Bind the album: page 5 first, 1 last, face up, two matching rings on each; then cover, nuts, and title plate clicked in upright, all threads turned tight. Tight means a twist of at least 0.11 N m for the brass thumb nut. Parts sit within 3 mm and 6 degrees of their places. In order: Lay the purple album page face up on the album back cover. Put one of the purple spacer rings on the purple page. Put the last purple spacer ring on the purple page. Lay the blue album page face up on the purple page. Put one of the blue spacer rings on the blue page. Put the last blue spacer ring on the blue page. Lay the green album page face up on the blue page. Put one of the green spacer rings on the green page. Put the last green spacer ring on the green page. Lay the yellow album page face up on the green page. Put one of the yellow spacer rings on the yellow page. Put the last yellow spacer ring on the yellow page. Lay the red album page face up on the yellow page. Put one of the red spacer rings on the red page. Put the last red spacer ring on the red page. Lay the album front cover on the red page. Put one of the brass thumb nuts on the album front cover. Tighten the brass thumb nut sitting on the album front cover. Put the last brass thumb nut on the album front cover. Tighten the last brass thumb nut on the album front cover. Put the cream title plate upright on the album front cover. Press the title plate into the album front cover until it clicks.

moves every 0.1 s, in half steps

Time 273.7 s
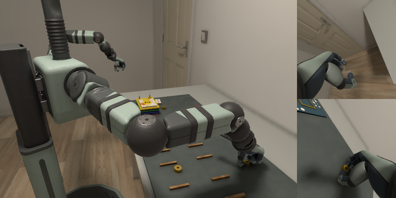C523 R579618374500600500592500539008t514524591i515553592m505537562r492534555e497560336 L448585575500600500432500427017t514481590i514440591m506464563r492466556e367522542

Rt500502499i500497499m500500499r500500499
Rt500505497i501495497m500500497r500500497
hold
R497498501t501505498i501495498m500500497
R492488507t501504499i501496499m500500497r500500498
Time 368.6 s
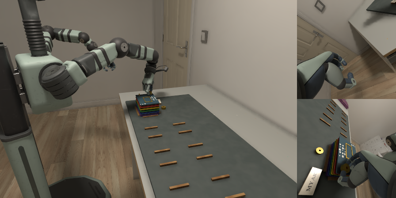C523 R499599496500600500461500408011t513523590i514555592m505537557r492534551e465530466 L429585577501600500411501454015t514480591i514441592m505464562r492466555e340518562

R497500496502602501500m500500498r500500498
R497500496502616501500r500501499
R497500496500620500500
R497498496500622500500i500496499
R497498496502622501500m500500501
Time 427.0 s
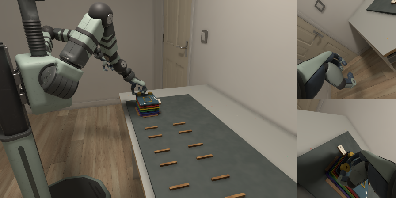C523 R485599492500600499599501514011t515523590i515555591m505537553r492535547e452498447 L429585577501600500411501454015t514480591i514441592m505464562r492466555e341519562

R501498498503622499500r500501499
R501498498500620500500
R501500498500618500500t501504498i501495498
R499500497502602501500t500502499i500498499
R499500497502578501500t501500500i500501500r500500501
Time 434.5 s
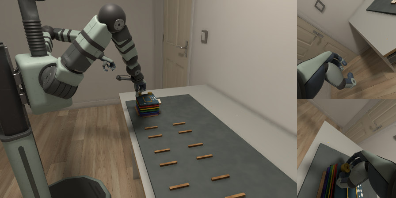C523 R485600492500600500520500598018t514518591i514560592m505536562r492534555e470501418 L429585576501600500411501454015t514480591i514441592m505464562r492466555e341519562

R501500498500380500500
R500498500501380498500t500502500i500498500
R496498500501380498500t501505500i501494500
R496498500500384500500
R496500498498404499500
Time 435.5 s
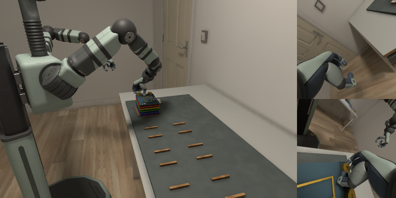C523 R485600492500600499424500565012t514522590i515555591m505537560r492534553e476510428 L429585577501600500411501454015t514480591i514441592m505464562r492466555e340519562

R500498496503616499500t501502499i500496499m500500497r500500498
R500498496500618500500t501503499r500500498
R502498496500620500500i500495498m500500497r500500498
R501498498500618500500t501503499r500500498
R501498498500610500500i501494498m500500498r500500498e460466540
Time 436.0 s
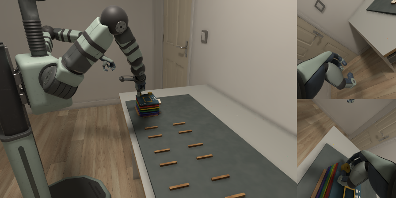C523 R485600492500600499520501598011t514523590i514555592m505537556r492534550e469501419 L429585576501600500411501454015t514480591i514441592m505464562r492466555e341519562

R501500498502604501500t501506498i501492497m500500498r500501498e471482550
R499500497503600499500r500501498e464486571
R500500496500600500500m500501498
R500500496500602500500r500501499
R500500496500610500500
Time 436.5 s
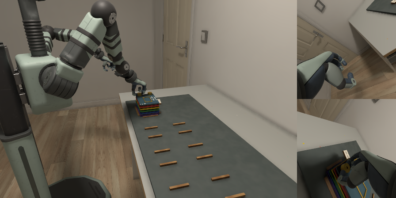C523 R485600492500600499589501545011t515523590i515554592m505537553r492535548e456496439 L429585577501600500411501454015t514480591i514441592m505464562r492466555e341518562

R502500496500616500500
R502498496500620500500t500505498i501493498
R502498496501620498500i501494498
R499498497501620498500t500504498
R499498497503614499500t501503499i501496499
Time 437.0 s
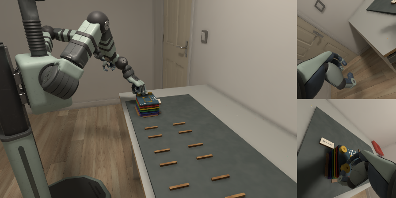C523 R485599492500600499583500445011t514523591i515554592m505538553r492536547e446505461 L429585577501600500411501454015t514480591i514441592m505464562r492466555e341518562

R499500497502592501500t500501500i500499500
R499500497500562500500t501500500i500501500
R497498496500532500500t501499500
Rt501498500
R499500497t500498500i500501500
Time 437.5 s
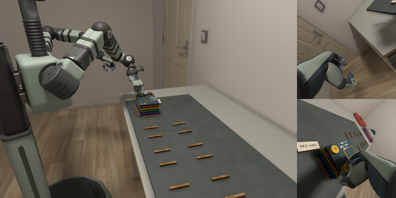C523 R485599492500600500546500411013t515522591i515556593m505538553r492536547e447513468 L429585577501600500411501454015t514480591i514441592m505464562r492466555e341518562

Rt499496499i499504499
Rt499496500i499505499
Rt499498500m500500501r500500501
R500498496500492500500m500499505r500499504
R500498496500472500500t500501500r500498505
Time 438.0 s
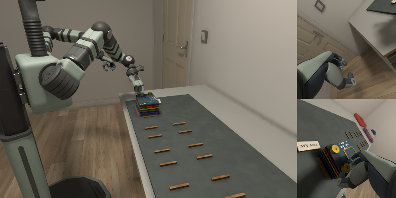C523 R485600492500600500548500413019t514518591i514561592m505537554r492535549e447513468 L429585577501600500411501454015t514480591i514441592m505464562r492466555e341518562

R500498496500444500500i500499500m500500505r500498505
R501500494500414500500m500500505r500499504
R500500496500392500500r500500503e508446443
R499500497500382500500m500500503
R501498498502382501500
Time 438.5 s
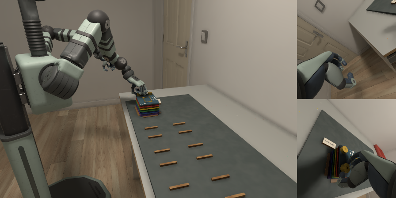C523 R485600491500600499596500472018t514519591i514560592m505537561r492534555e448501456 L429585576501600500411501454015t514480591i514441592m505464562r492466555e341518562

R501498498502382501500
R501500498503384499500
R501500498501390498500
R501500498501394498500e551498410
R500498500500396500500e535500428
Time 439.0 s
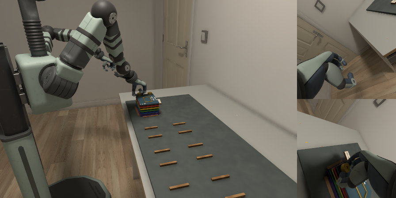C523 R485600491500600499575501566017t514519591i514560592m505537562r492534555e460496433 L429585576501600500411501454015t514480591i514441592m505464562r492466555e341518562

R498496499501396498500
R497496501501392498500
R500500500500386500500
R503500499500380500500
R501498498500378500500
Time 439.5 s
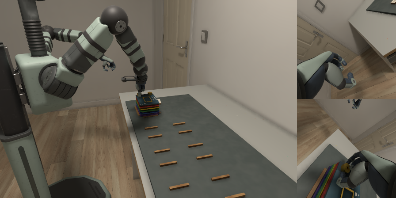C523 R485600492500600499486501599017t514519591i514560592m505537562r492534555e471503420 L429585576501600500411501454015t514480591i514441592m505464562r492466555e341519562

R498498499501380498500t500504500i500496500
R496498500500380500500t501505500i501495500
R495500497500396500500i501495500
R497500496500420500500t500502500i500499500
R497500496500464500500t499500499i500498499
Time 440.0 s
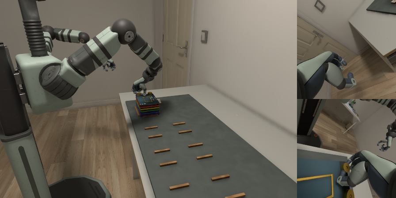C523 R485600492500600500411500546012t515522591i514556592m505537562r492534555e476512433 L429585577501600500411501454015t514480591i514441592m505464562r492466555e341518562

R497498496500516500500t500502498i501496498m500500498r500500498
R497498496500564500500t500504498i501494497m500500497
R500498496500598500500r500500497
R500498496501614503500t501506498i501494498m500500497
R500498496502618501500r500500498
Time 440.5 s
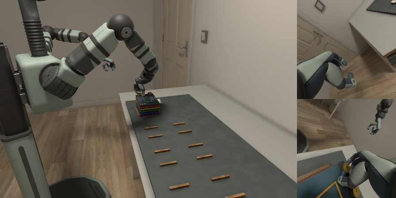C523 R485600492500600500449500586011t514523590i515555591m505537559r492534552e474506424 L429585576501600500411501454015t514480591i514441592m505464562r492466555e340519562

R499498497500620500500i501493498m500500497r500500498
R497498496500620500500r500500498
R497500496500620500500
R497500496500616500500m500500498r500501498e461476547
R499500497500612500500e476494557
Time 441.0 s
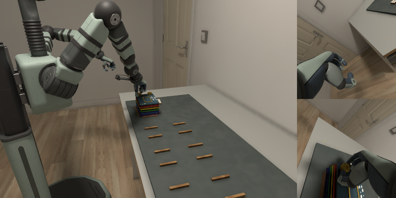C523 R485600492500600499550500587011t514523590i514555592m506537556r492534550e464497426 L429585576501600500411501454015t514480591i514441592m505464562r492466555e341518562

R499500497500606500500
R499500497500604500500m500501498r500501498
R498500499500608500500e435508608
R500498500500616500500
R501498498500620500500
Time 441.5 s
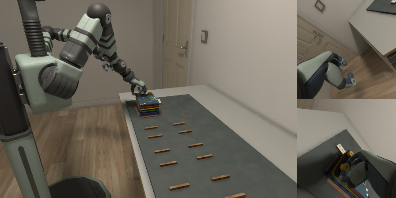C523 R485600491500600500600500508011t515523590i514555592m506538553r492536547e450498449 L429585577501600500411501454015t514480591i514441592m505464562r492466555e341519562

R501498498500620500500
R499498497500620500500
R499500497500614500500t500504499i501496498
R498500499500594500500t500501500i500499500
R498498499502568501500t500499500i500501500
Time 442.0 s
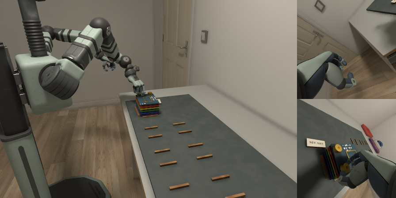C523 R485600492500600499561499421012t514523591i515555592m506538553r492536547e446511466 L429585577501600500411501454015t514480591i514441592m505464562r492466555e341518562

R499498497502536501500
Rt501499499i500501499
R500500496500502500500t501499500
Rt500496500i499503500
Rt500495500
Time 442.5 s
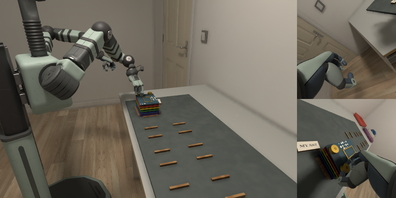C523 R485600492500600500547500412015t514520591i514557592m506538553r492536547e447514468 L429585576501600500411501454015t514480591i514441592m505464562r492466555e341519562

Ri500503500
R499500497500492500500t500500499m500499504r500499504
R499498497500472500500t500502500m500500505r500498505
R502498496500444500500m500500505r500499506
R502500496500414500500m500500505r500499505
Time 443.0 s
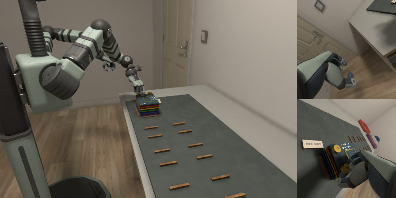C523 R485600492500600500564500423018t514518590i514560592m506537557r492534552e447510465 L429585577501600500411501454015t514480591i514441592m505464562r492466555e341519562

R500500496500392500500m500499504
R499498497500384500500m500499503r500500502
R499498497502382501500e527456426
R500500500502382501500
R501500498502384501500m500500501
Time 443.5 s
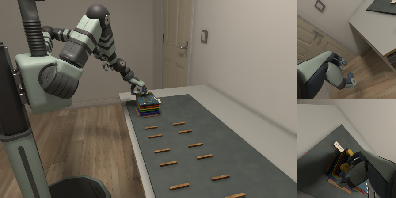C523 R485600492499600499599501514017t514519591i514560592m506536562r492534555e451497448 L429585576501600500411501454015t514480591i514441592m505464562r492466555e341518562

R501500498501388498500e562490399
R501498498501394498500e550496409
R498498499501396498500e536500429
R498496499501396498500
R500498500500392500500
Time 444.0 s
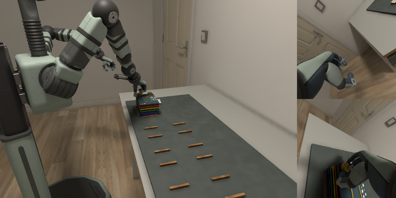C523 R485600492500600499546500589017t514519591i514560592m506536563r492534555e463496426 L429585577501600500411501454015t514480591i514441592m505464562r492466555e341518562

R502500501500386500500
R501500498500380500500
R498498499501378498500
R498498499501380498500t500504500i500496500
R496498500500382500500t500505500i500495500
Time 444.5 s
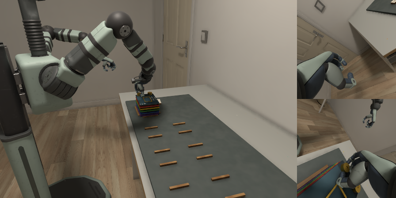C523 R485600492501600500446500584016t514519591i514559592m506536563r492534555e474507424 L429585576501600500411501454015t514480591i514441592m505464562r492466555e341518562

R496500498500396500500i500495500
R496500498500418500500
R497500496499464502500t500498499
R497500496499516502500t500501499i501496498m500500498r500500499
R498498495500564500500t500504498i501494497m500500497r500500497
